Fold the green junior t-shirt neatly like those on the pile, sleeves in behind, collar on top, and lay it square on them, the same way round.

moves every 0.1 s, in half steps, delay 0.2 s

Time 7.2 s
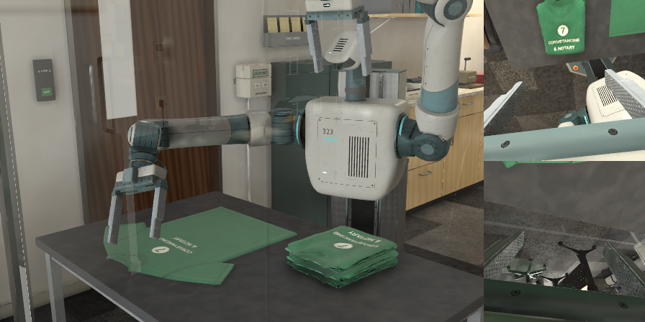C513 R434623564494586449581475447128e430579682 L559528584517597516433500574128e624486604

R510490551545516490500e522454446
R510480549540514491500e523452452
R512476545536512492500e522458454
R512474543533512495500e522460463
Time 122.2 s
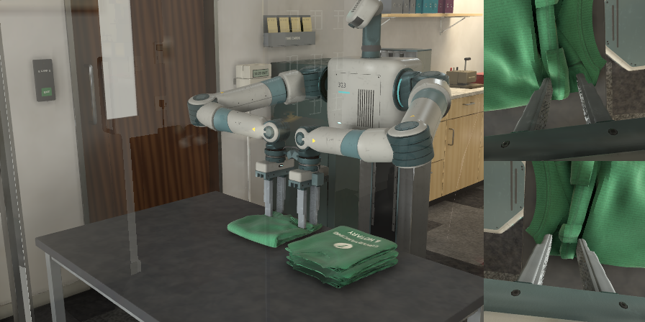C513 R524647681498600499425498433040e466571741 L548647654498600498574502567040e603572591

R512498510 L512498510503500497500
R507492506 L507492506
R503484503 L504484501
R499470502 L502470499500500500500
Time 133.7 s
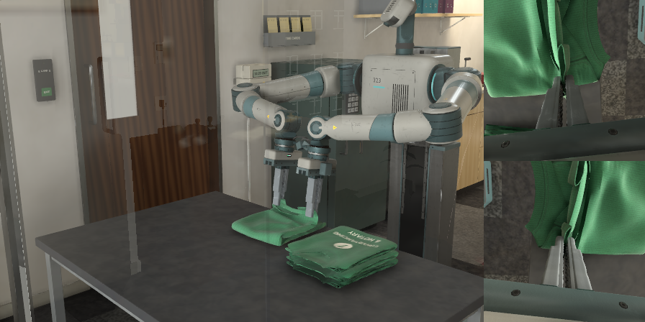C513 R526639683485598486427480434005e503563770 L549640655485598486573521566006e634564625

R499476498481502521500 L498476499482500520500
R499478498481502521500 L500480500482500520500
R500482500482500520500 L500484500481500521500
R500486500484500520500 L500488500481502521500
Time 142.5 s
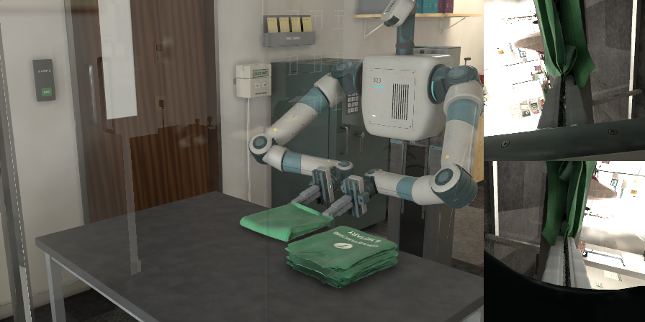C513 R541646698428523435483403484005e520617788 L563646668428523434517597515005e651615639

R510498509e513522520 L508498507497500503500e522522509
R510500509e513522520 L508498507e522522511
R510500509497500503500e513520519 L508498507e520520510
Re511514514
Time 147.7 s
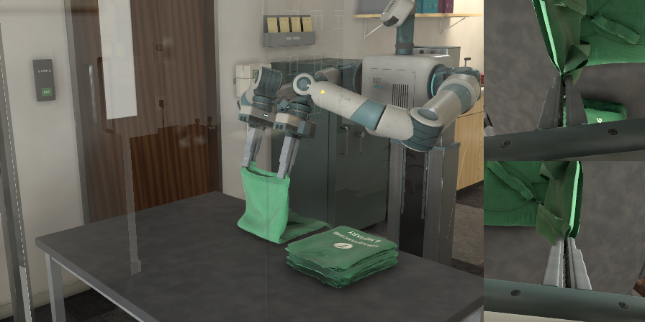C513 R502603663475594477430466437004e510570757 L527605636475594477570534563005e622570633

R472484475502500499500 L473486473502500499500
R477486480 L478488477
R481490486501500498500 L482490482501498498500
R488492490 L488492490501498498500
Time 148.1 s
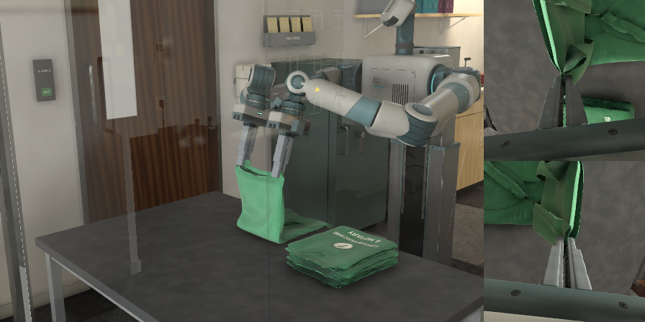C513 R497601658476595479430468437004e512566753 L522603631476595479571532563005e618566635

R492494493 L492494493
R498498499497500503500 L499498498497500503500
R505500506493500510500 L505500504491500508500
R515506513490500514500 L515506513488500513500
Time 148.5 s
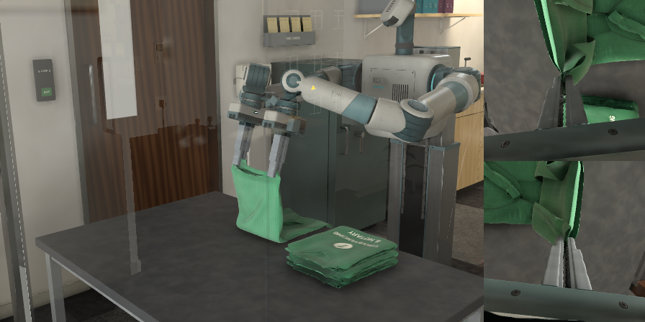C513 R495601657476595479430468437004e513565751 L520603629476595478570532564005e616565636

R521510519487500515500 L521510519487500515500
R528518525488500513500 L526516524487500515500
R531522528488500513500 L530520526487500515500
R536526532488498513500 L533524531488500513500
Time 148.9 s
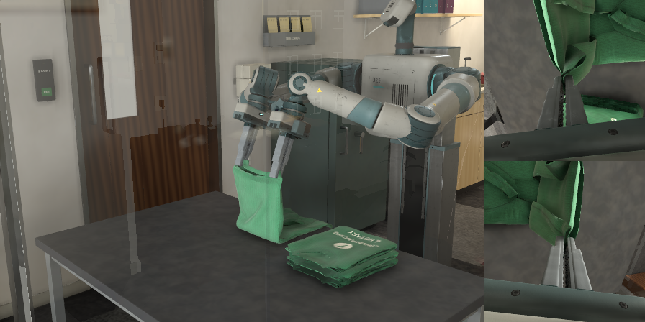C513 R498602659468591472433458439004e510570757 L522604632469590471567543561005e622570633

R540528535487500515500 L536526532488500513500e541534483
R543530538485500514500e489538545 L539528537488502513500
R542530540485500514500e491538543 L541528537487502515500
R542532540488500513500e494540542 L541530537487500515500
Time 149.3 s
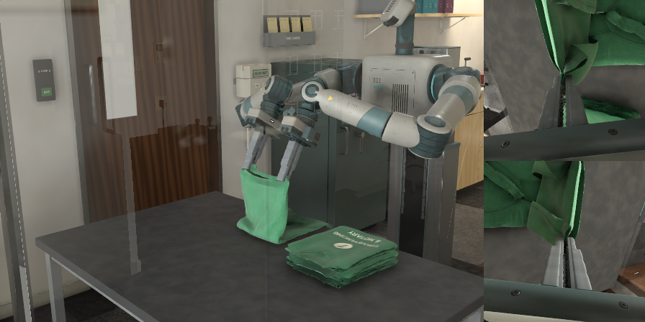C513 R504607665461585465437447443004e508578765 L528609637461585464563553557005e629576630

R543532538488500513500 L539530537487500515500
R539532537487500515500 L538530534487500515500
R538532534487500515500 L536528532487500515500
R536530534487500515500 L535528531487500515500
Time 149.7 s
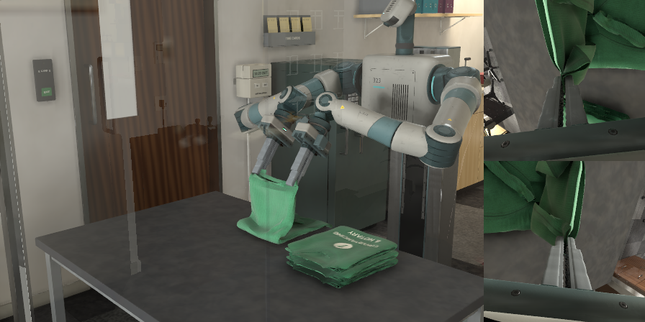C513 R511613671454578458442438448004e507585772 L535614643454578458558563552005e636583628

R535530531487500515500 L535528529487500515500
R535530531487500515500 L533530529487500515500
R535532531487500515500 L533532531485500514500
R535534531487500515500 L533532531485500514500
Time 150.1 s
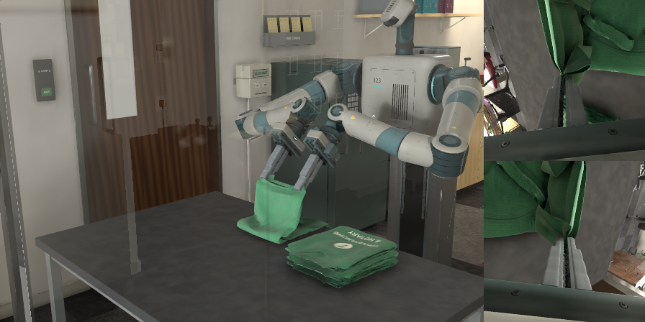C513 R517618676447570453448429453004e508592777 L541620648447570452552571547005e641590629

R535534531485500516500 L535532531485500514500
R536536532485500516500 L535532531487500515500
R536536532487500517500 L535534531487500515500
R535536531487500515500 L535534531487500515500
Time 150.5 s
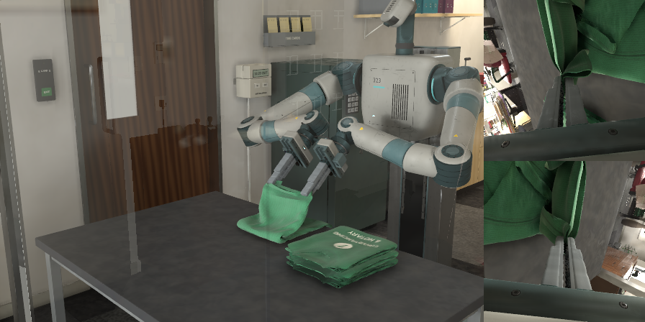C513 R523625682441561447455421459004e510599782 L546625653441561447546579541005e645598630

R535534531487500515500 L535534531485500516500
R533534531485500514500 L533532529485500516500
R533534531485500516500 L531532528485500516500
R531532528485500516500 L529530528487500515500
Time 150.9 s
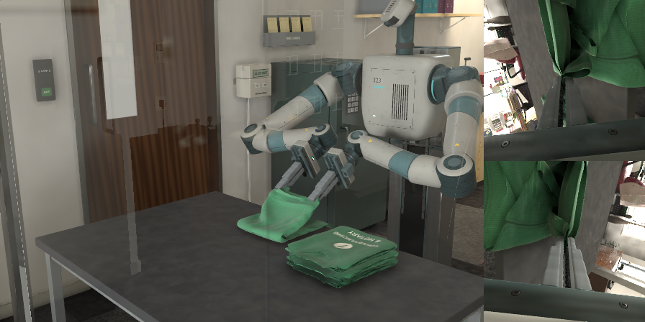C513 R528631687436551443462414465004e513607786 L552631658436551442538586534005e650606633

R530532526487500515500 L527530527487500515500
R526528524487500515500 L526528524487500515500e518532518
R525526522487500515500 L523526521485500516500e516530517
R523526521488500513500 L521524519487500515500
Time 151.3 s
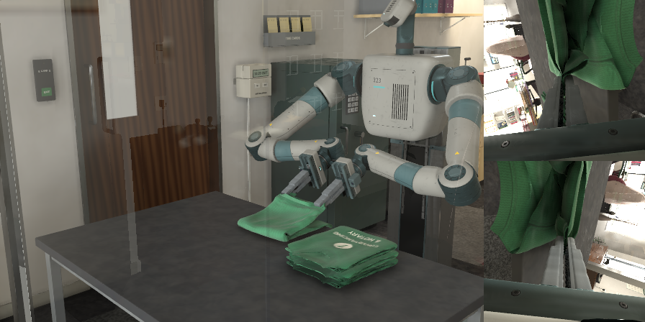C513 R533637691432540439470409473004e517615790 L556637662432540439530591527005e653613636

R521524519488500511500 L520524518490500512500
R518522516491500510500 L518522516491500510500
R516520515493500510500e512516510 L516520515491500508500
R516520515493500510500e510514509 L516520515491500508500
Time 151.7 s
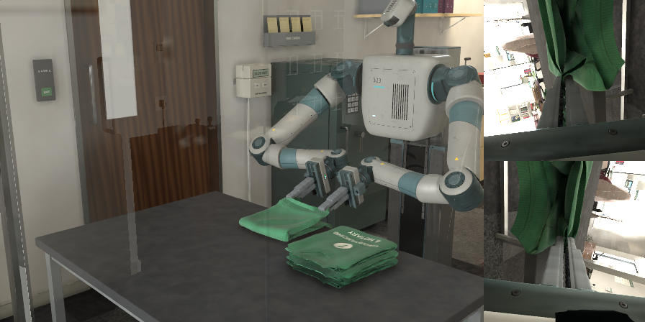C513 R537641695429531436477405479004e521620793 L560641665429531436523595521005e656617639

R514518515491500510500 L514518515491500508500
R512518514491500508500 L513518512491500510500
R511516512493500508500 L511516512493500508500
R508508509 L508508509496500507500
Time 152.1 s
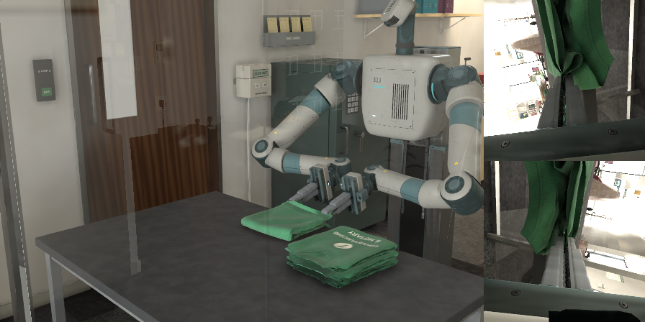C513 R539645697428524435482403484004e523622795 L562645667428524435518597516005e658621642

R505502504497500503500
R503500503
hold
L502498501
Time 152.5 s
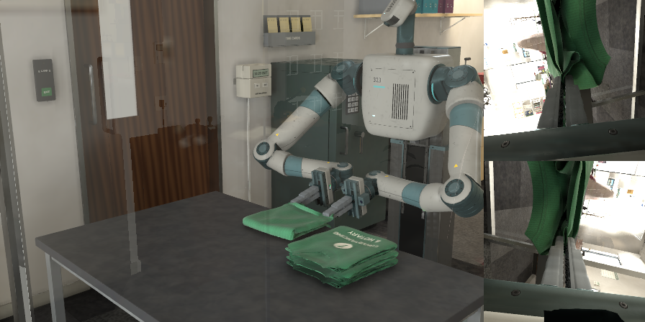C513 R540646698427521435484402486004e524624796 L563646668427521435516598514005e659622643

hold
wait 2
R492494491503500497500 L493496494503500497500
R482492484507500492500 L487492488507500492500
R475490478510500488500 L482490484510500488500
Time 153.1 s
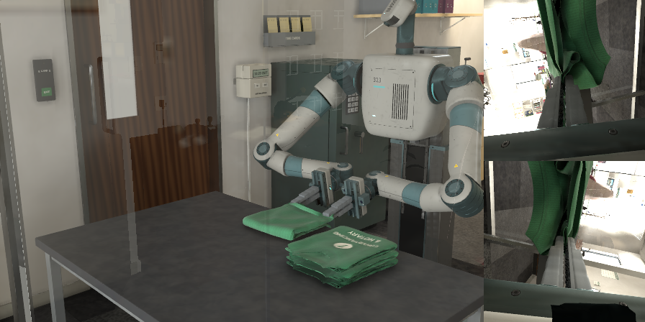C513 R540646698427522435484402485004e524624796 L563646668427522435516598515005e659622643

R475492478512500487500 L482492484510500486500
R477492480512500487500 L484492485512500487500e484474483
R480494482512500487500 L485494487512500487500
R484496485510500488500 L487496488512500489500
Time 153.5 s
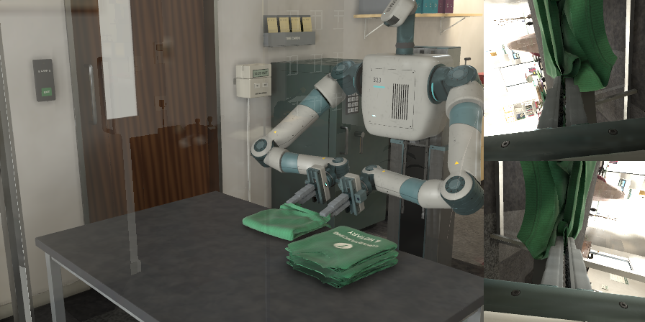C513 R535645694429531437477405479004e521620794 L559645665430531436523595520005e657619640

R489498488510500488500e484478489 L490498491510500488500
R492500491507500490500 L492500493509500492500
R493502494506500493500 L495504494506500493500
R495508496 L495508494
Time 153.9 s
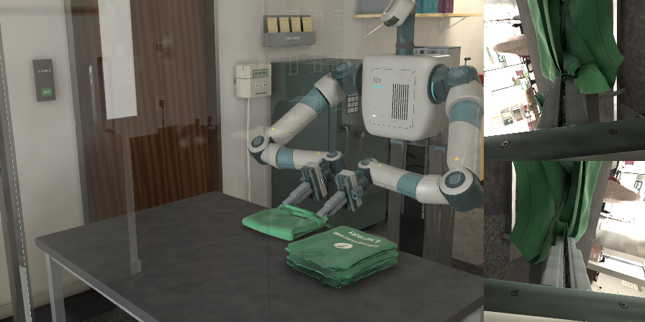C513 R533645691432540439470408473005e519617792 L557645663432540438530592526005e655616638

R495512496503500497500 L495512494503500497500
R497512497 L497512497503500497500
R497510497503500497500 L497510497
R497506497
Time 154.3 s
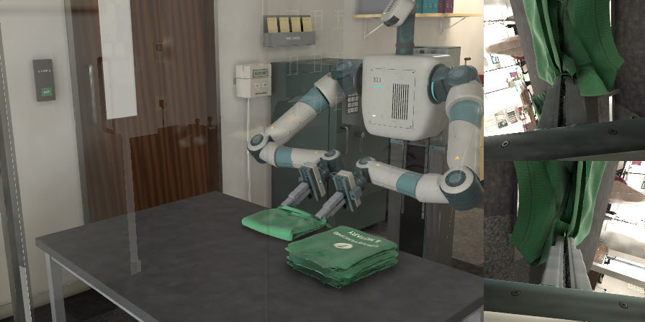C513 R532647690433543439468410472004e518616792 L556647662433542439531591529005e655615638

R497502497 L497502497501500498500
R497500497 L497500497
R495500494 L495500494
R493500494 L493500494
